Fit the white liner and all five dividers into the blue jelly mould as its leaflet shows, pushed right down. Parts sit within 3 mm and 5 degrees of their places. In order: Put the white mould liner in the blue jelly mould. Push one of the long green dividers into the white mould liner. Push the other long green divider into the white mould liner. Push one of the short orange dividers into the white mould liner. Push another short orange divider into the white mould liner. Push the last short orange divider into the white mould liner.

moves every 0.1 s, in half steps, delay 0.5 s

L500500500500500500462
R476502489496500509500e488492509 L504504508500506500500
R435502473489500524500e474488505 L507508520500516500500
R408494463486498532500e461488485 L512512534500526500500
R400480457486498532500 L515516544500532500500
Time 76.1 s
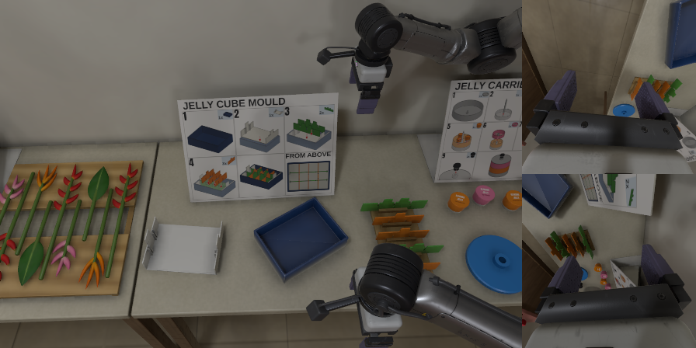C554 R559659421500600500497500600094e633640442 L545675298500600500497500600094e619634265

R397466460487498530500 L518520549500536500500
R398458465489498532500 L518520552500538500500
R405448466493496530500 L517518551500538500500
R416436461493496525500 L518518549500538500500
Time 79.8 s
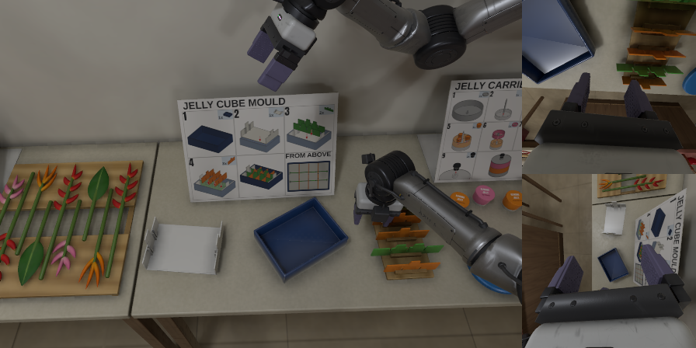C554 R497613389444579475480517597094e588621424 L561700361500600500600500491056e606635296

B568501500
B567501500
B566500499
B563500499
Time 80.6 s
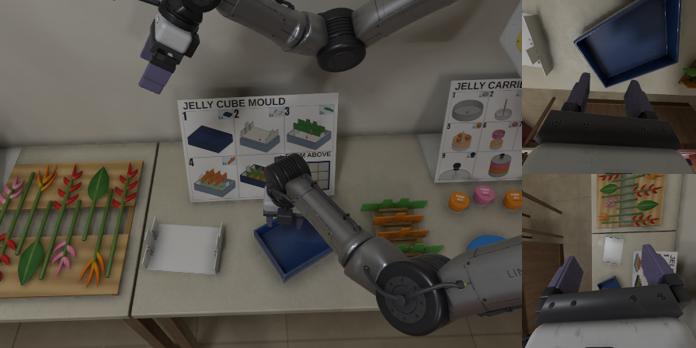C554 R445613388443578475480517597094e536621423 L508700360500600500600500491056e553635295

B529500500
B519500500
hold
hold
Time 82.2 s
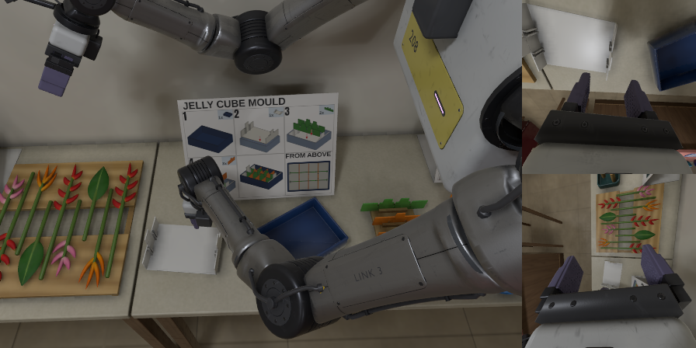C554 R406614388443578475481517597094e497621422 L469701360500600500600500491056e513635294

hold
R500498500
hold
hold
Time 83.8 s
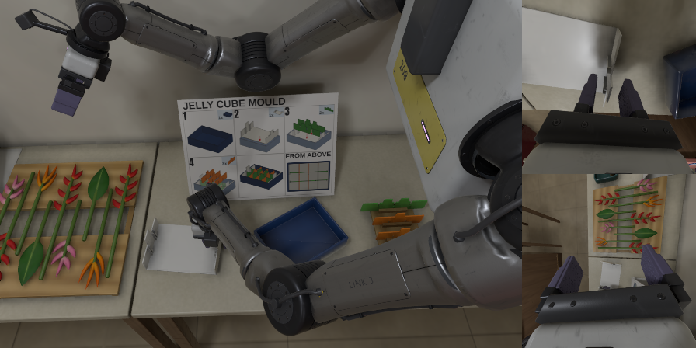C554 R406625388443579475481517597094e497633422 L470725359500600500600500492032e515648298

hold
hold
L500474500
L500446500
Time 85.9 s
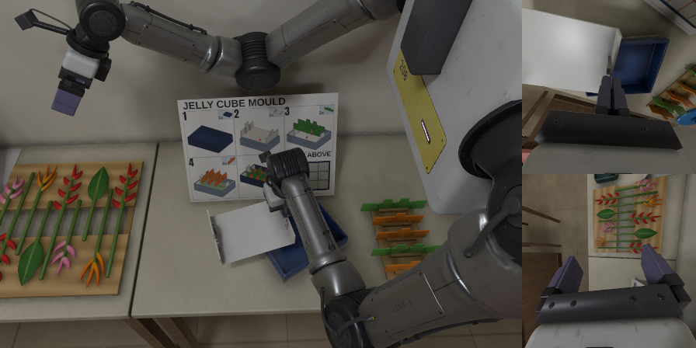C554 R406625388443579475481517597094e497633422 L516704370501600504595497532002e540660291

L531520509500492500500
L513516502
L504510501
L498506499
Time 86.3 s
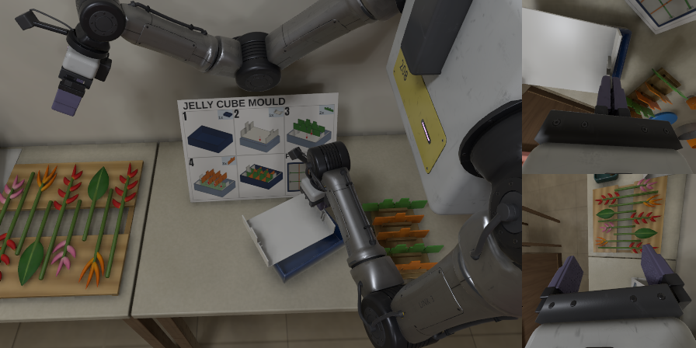C554 R406625388443579475481517597094e497633422 L537704375502600506588495548002e556664294

hold
hold
hold
L500506500
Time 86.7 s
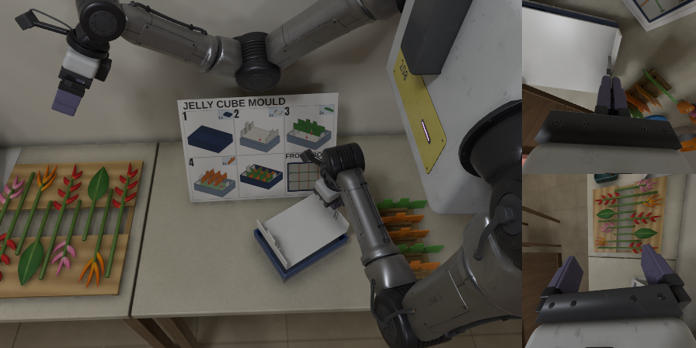C554 R406625388443579475481517597094e497633422 L543707377502600506585495552002e562664295

L499514502
L499514502
L498512499
L498508496499500502500
L498504493
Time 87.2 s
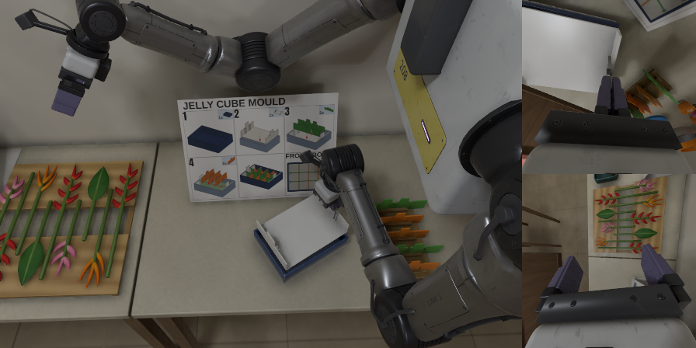C554 R406625388443579475481517597094e497633422 L543708377502600506585495552002e562664295

L496504495
L498508496
L500516500499500502500
L499524502495500504500
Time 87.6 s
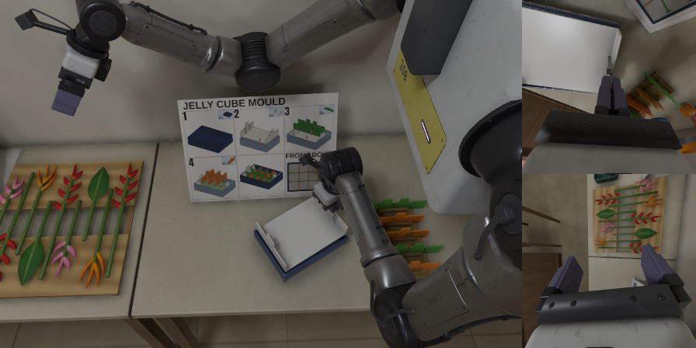C554 R406625388443579475481517597094e497633422 L543711377502600506585495552002e562664295

L500532503492500504500
L499536504493500502500
L500534503494500501500
L500530503496500502500
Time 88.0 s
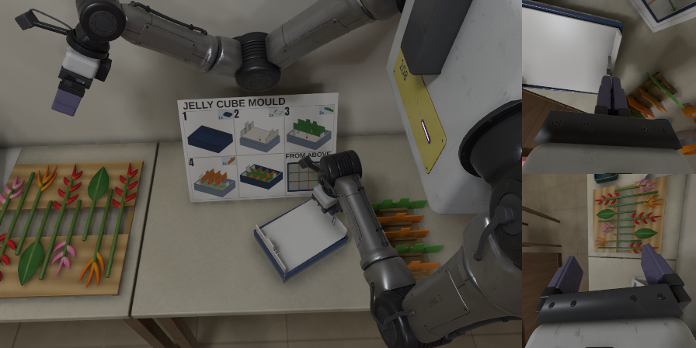C554 R406625388443579475481517597094e497633422 L543713376502600506585495552002e562664294

L500522503
L500514503
L499506502
hold
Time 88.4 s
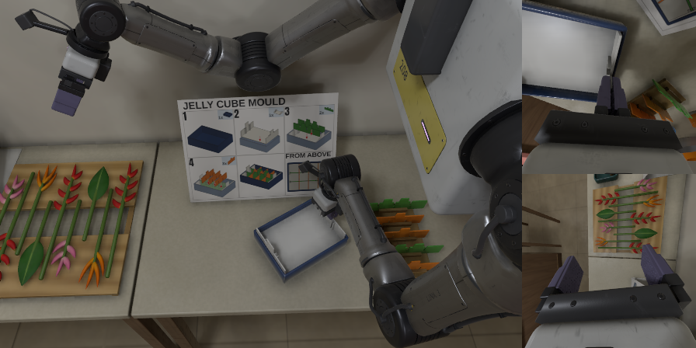C554 R406625388443579475481517597094e497633422 L543720377500600501585499552002e562664297

hold
L499506502500500500513
hold
hold
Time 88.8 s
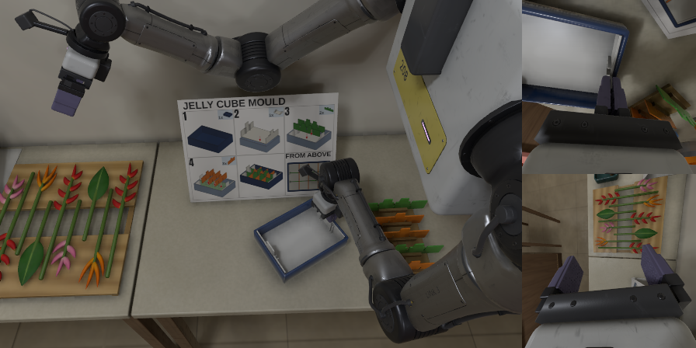C554 R406625388443578475481517597094e497633422 L543724377500600500585501552002e562664299

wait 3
L501486498500500500515
L501462498500498500500
L502448497500496500500
L502448494501492498500
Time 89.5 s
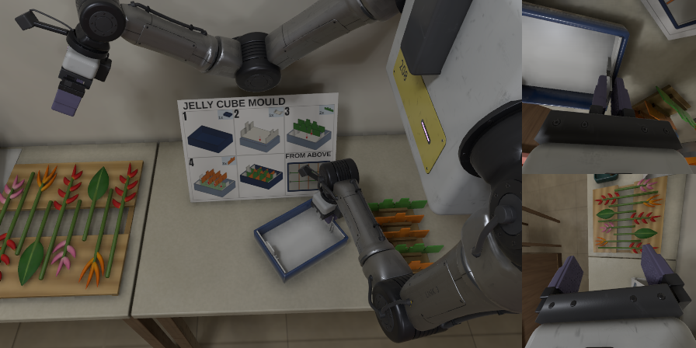C554 R406625388443579475481517597094e497633422 L543724377500600500585501552015e562664299

L504462488501484498514
L507480480500474500500
L511492476500468500500
L513498472500464500500e531500479
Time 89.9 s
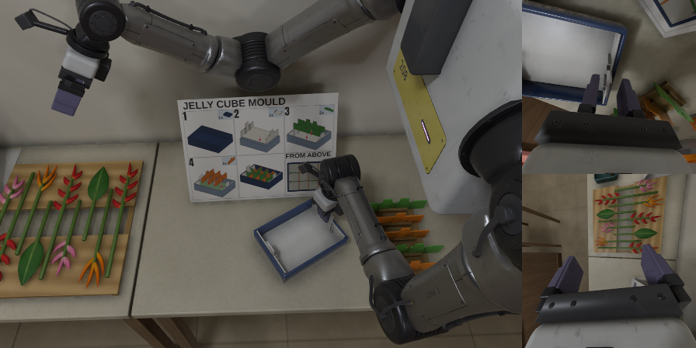C554 R406625388443578475481517597094e497633422 L543719377499600500585501553030e562664298

L512500471500462500500
L512500471500462500500
L512502471498462499500
L513500472500464500500
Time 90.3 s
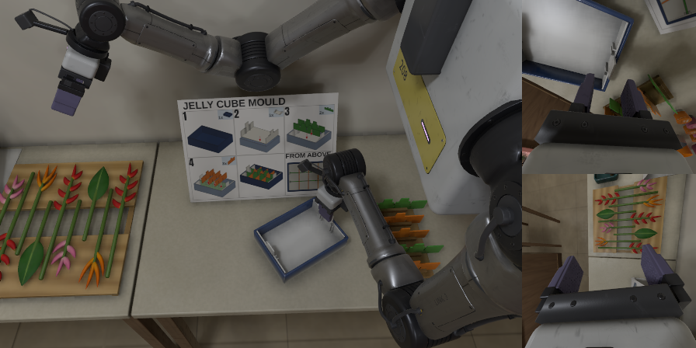C554 R406625388443578475481517597094e497633422 L544712374500600500576500565044e566664295

L512500471499464502500
L512500471500462500500
L512500471500462500500
L512500471500464500500
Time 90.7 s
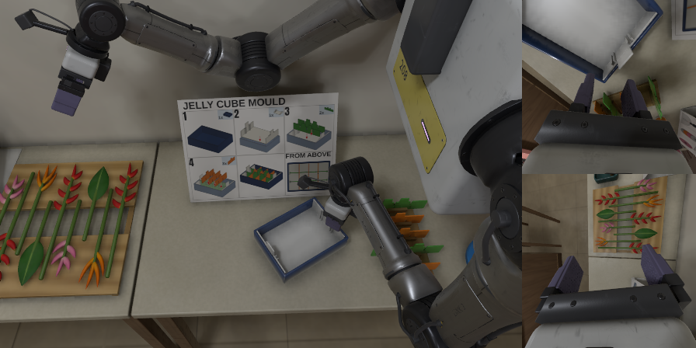C554 R406625388443579475481517597094e497633422 L547712367500600501555499584044e574664291

L512502471500464500500
L512502471500462500500e534492485
L512500471500464500500
L511500473499466502500
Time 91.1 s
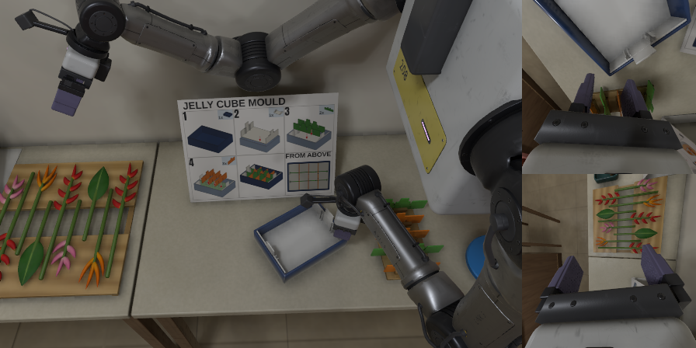C554 R406625388443579475481517597094e497633422 L550712361500600501528499596044e583663287

L511500478498470499500
L509500484500478500500
L503500490500486500500
L502500494
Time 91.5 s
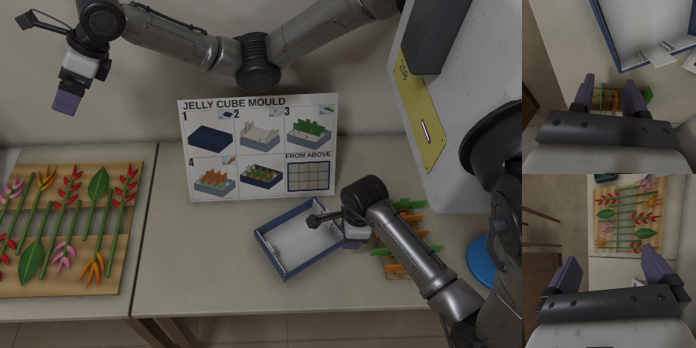C554 R406625388443579475481517597094e497633422 L552712355500600501501499600044e591661284

L500500500500498500500
hold
hold
B496500498
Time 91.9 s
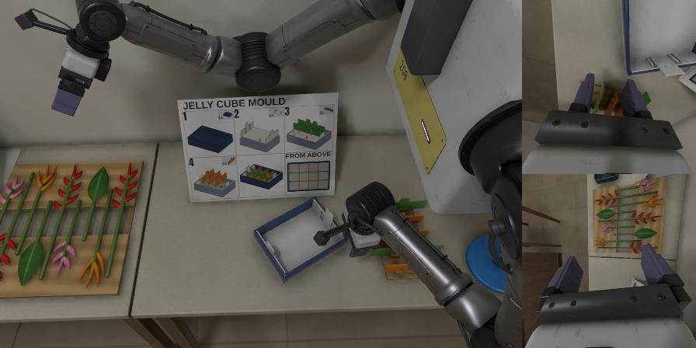C554 R406625388443578475481517597094e497633422 L554712350500600500481500598044e598659282

B484499490
B469499481
B455500472
L507500498 B447498467
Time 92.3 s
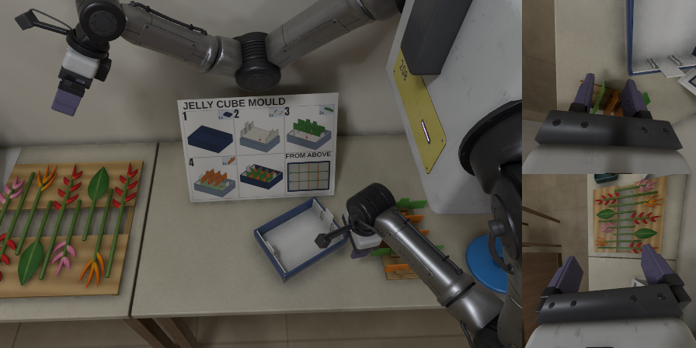C554 R406625388443579475481517597094e497633422 L554712350500600500479500598044e599659282

B445496466
B449496468
B459496474
B473496482
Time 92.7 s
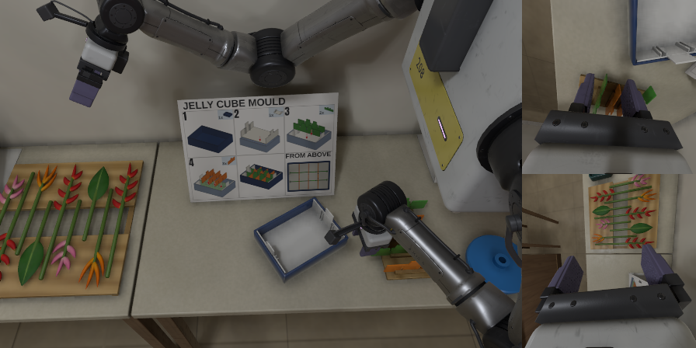C554 R416625396442579477485517597094e506633425 L563712351500600500483500599044e603659282

B489498492
hold
hold
hold
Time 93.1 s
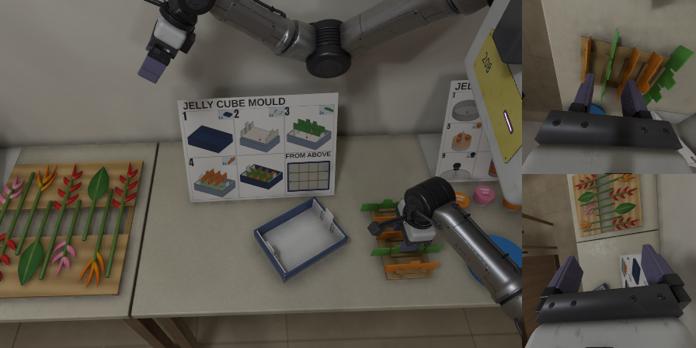C554 R445626413441579483494517598094e537633432 L587712354501600500493500600044e620659280

hold
hold
hold
hold
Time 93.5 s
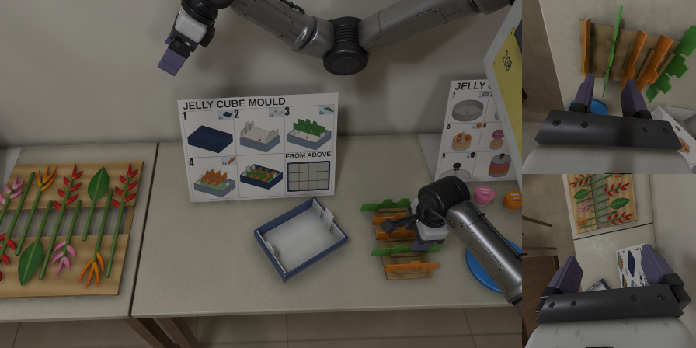C554 R451625416440578484497517598094e547633435 L591712354500600500495500600044e625659280

L500520500500500500476
L500540500
L501548498
L501546498
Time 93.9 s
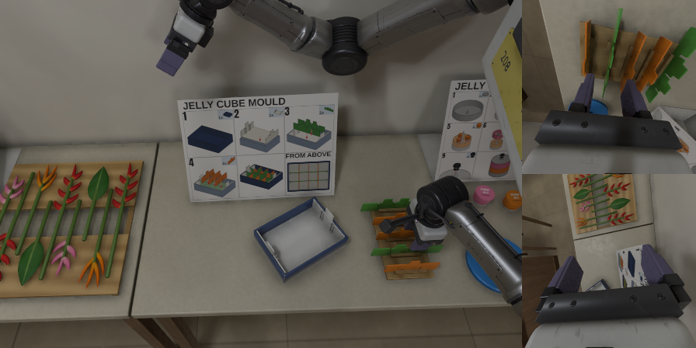C554 R451625416440578484497517598094e546633435 L591712354500600500495500600044e624659280

L500540500499500502500
L500532500499500502469
L502520501
L501508498
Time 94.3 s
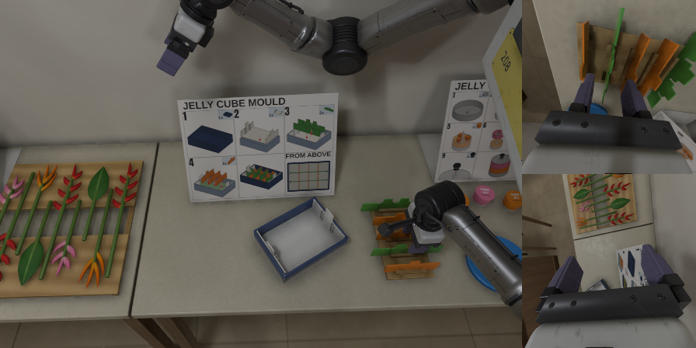C554 R451625416440579484497517599094e547633435 L591718354500600500495500600044e624659280

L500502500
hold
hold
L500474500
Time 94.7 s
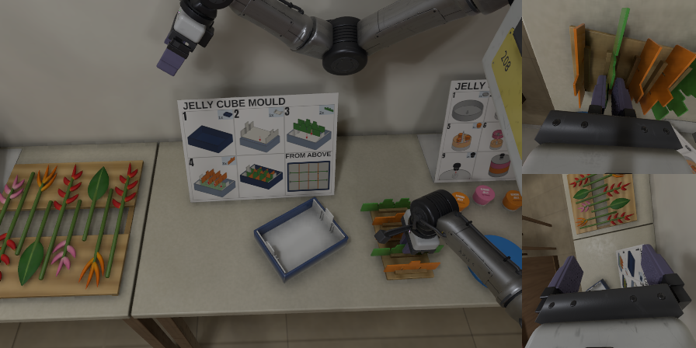C554 R451625416440579484497517599094e547633435 L592726354500600499495501600008e623659282

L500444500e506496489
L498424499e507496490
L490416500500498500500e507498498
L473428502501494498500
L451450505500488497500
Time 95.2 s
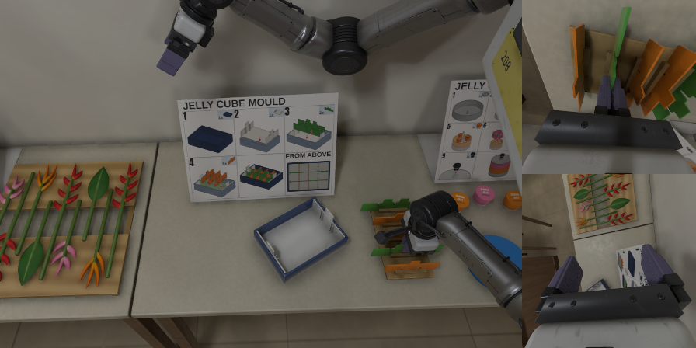C554 R451625416440579484497517599094e547633435 L592726354500600500495500600002e623659282

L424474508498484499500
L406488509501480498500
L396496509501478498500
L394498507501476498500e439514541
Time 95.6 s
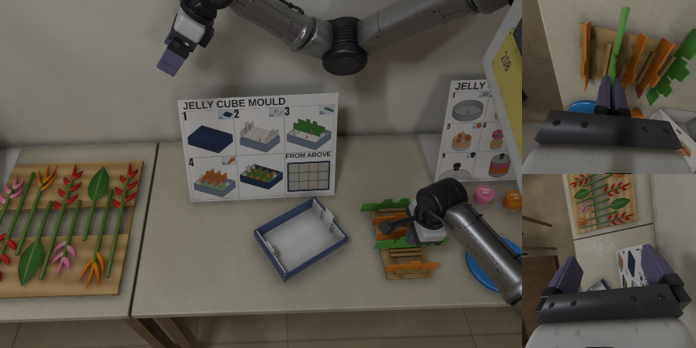C554 R451625416440579484497517598094e547633435 L591711354500600500494500600003e625659280

L393498509501476498500e434512540
L393498509501476498500e435510543
L396500509501476498500
L397500507500478500500
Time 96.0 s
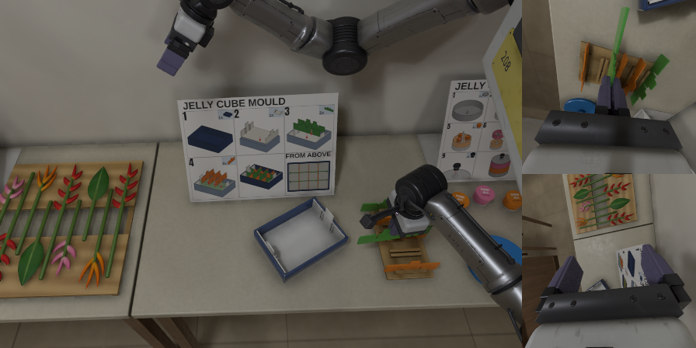C554 R451625416440578484497517599094e547633435 L576704356501600500483500599002e619661286

L404500507498480499500
L414502507498482499500
L441510505500486500500
L465518503502492501500
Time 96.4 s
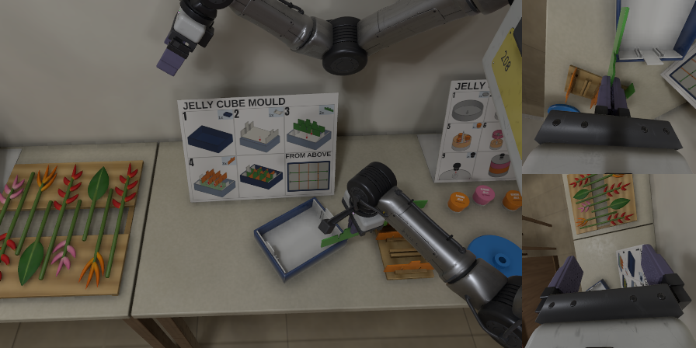C554 R451625416440578484497517599094e547633435 L552704358503600502465499594002e605664296

L487518500
L496510499500498500500
L498504499
hold
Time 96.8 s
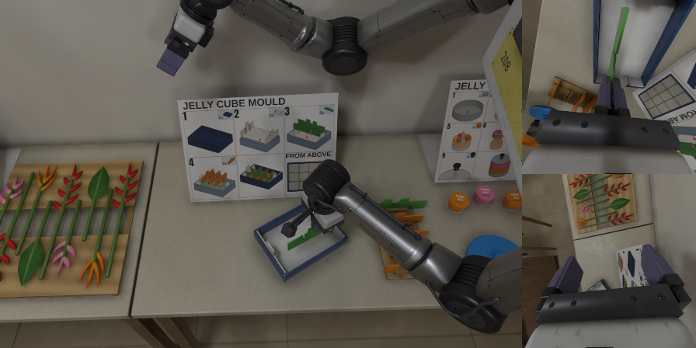C554 R451625416440578485497517599094e547633435 L531704359504600501451501587002e591664305

hold
L502506501
L503514502
L503522502
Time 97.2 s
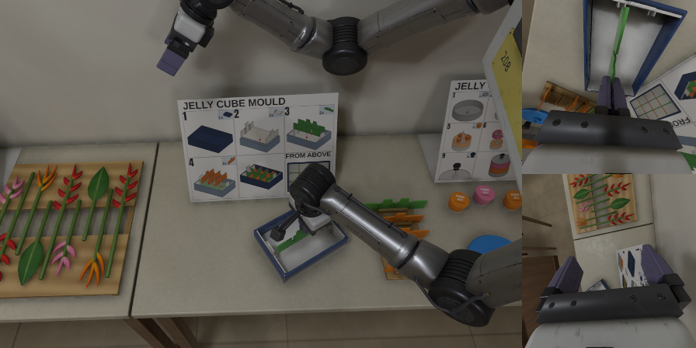C554 R451625416440579484497517599094e547633435 L527708360504600502448500585002e588663307

L502526501
L500522500
L498514499
L498508499
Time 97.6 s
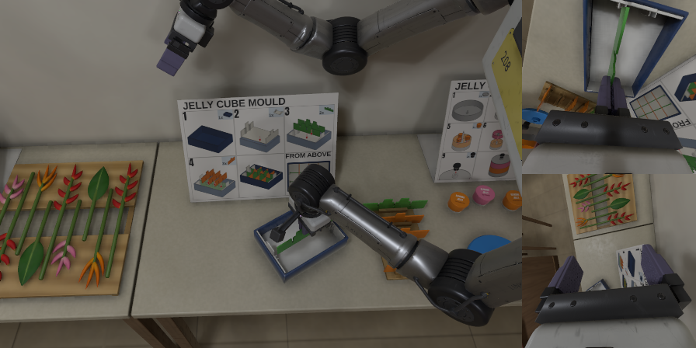C554 R451625416440579484497517598094e547633435 L527709360504600502447500585002e588663307

L497506498
L497508498
L498514499
L502522501498500503500
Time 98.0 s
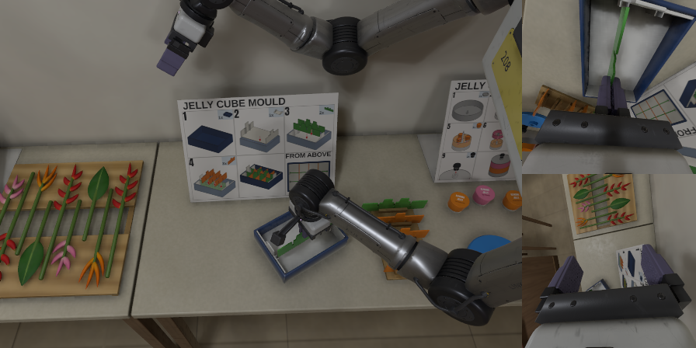C554 R451625416440579484497517599094e547633435 L527714360504600502447500585002e588663307

L503528502498500506500
L504532501498500506500
L503532500498500503500
L502526501499500502500e492500497
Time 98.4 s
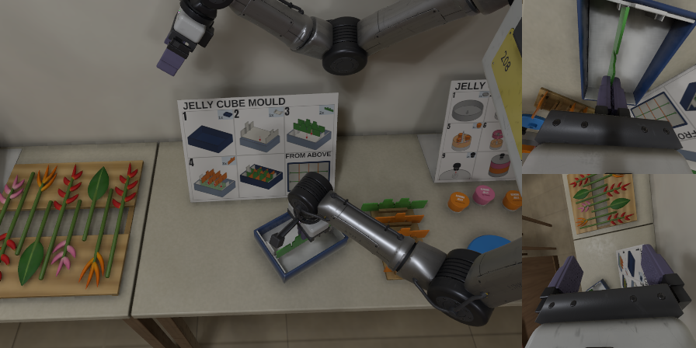C554 R451625416440578484497517599094e547633435 L526715360504600502448500585002e588663307

L502516501
L501508498
hold
hold
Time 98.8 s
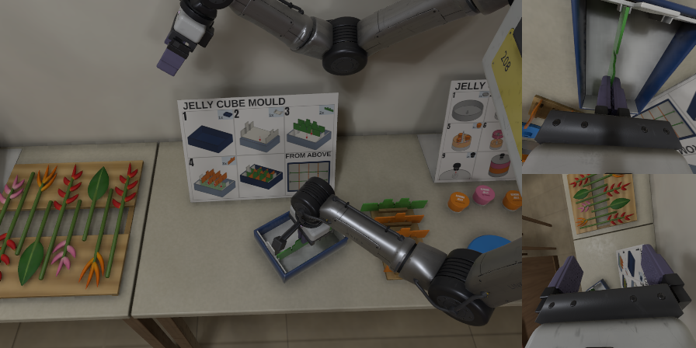C554 R451625416440579484497517599094e547633435 L527722360500600500448500585002e588663307

L501504498500500500513
hold
hold
hold
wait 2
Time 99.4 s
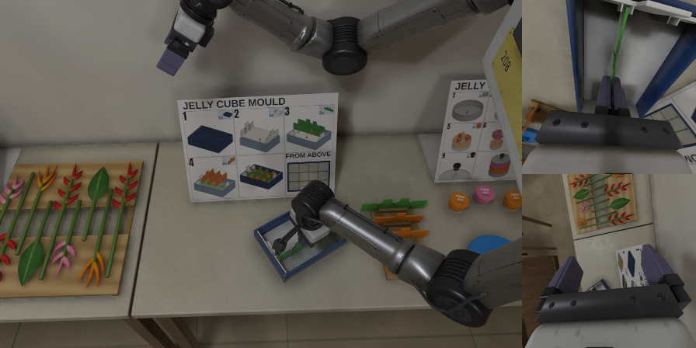C554 R451625416440578484497517599094e547633435 L527724360500600500448500585002e587663307

L502486501500500500515
L502464501
L509450504500502500500
L523450510500504500500
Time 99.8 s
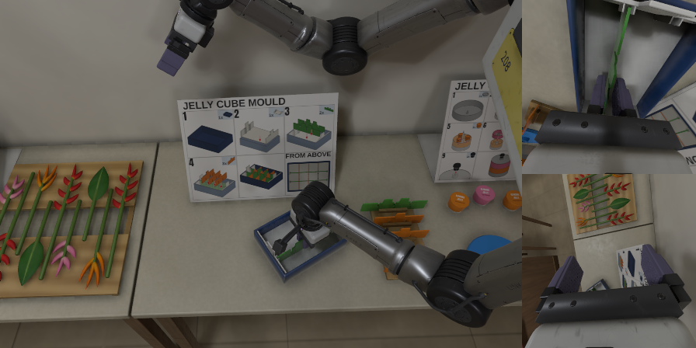C554 R451625416440579484497517598094e547633435 L527725360500600500448500585015e587663307

L544462518498510499514
L567480528498516499500
L581492536501518498500
L590498541501520498500
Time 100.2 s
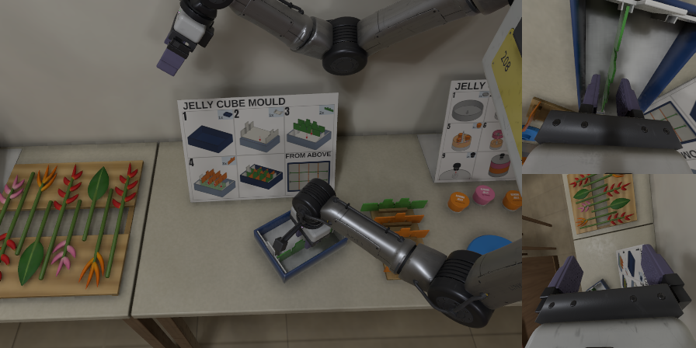C554 R451625416440579484497517598094e547633435 L527721360500600500448500585030e588663306

L593500543500522500500e543496500
L593500543500522500500e542496501
L594502541500520500500e542496504
L594502541500522500500
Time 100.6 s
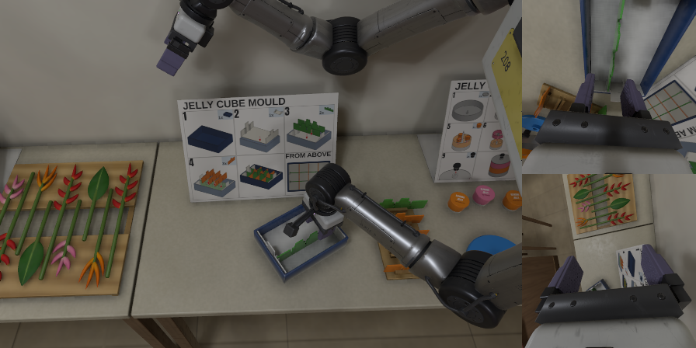C554 R451625416440578484497517598094e547633435 L536713364500600500454500589044e594664306

L594500541500522500500
L591500542500520500500
L584500539500518500500
L573502533501518498500
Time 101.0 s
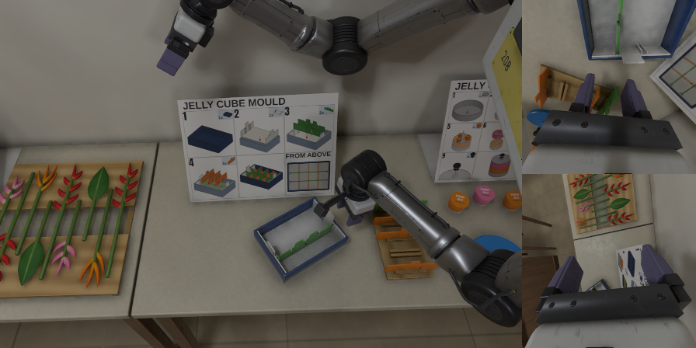C554 R451625416440579484497517598094e547633435 L556713373500600500469500595044e604663307

L553508523501514498500
L534514515500508500500e498500503
L520514510500504500500e481504498
L506512502e478506496
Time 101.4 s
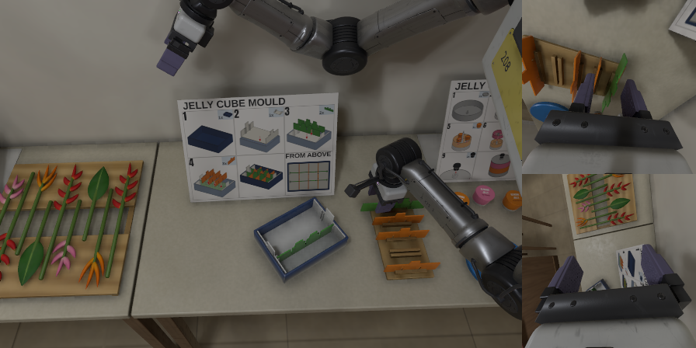C554 R451625416440579484497517599094e547633435 L577713382499600500484500599044e613661309

L501508498e485504496
hold
hold
hold
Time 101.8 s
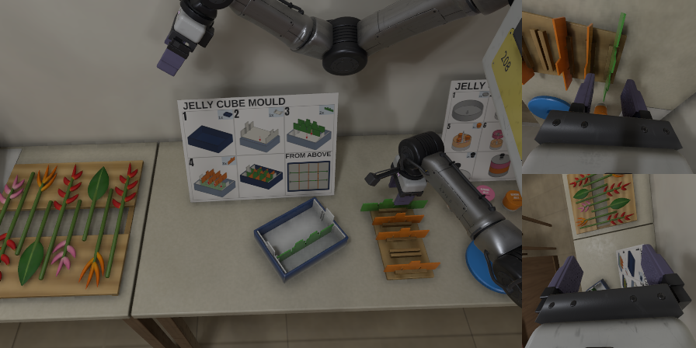C554 R451625416440579484497517599094e547633435 L590714387500600500495500600044e617660311

L497522500500500500476
L497542500
L499544502
L500538500
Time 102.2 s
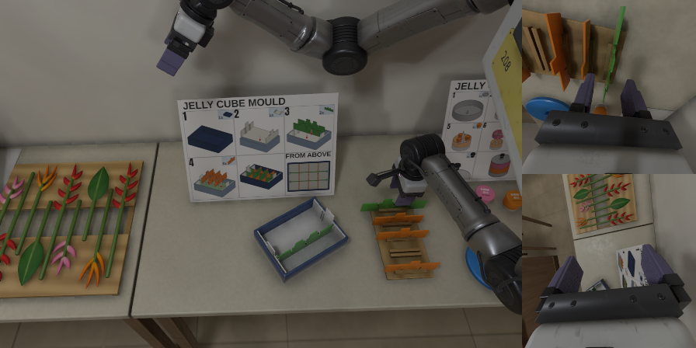C554 R451625416440578484497517599094e547633435 L590716388500600500495500600044e614661310

L500524500500500500464
L500510500
hold
hold
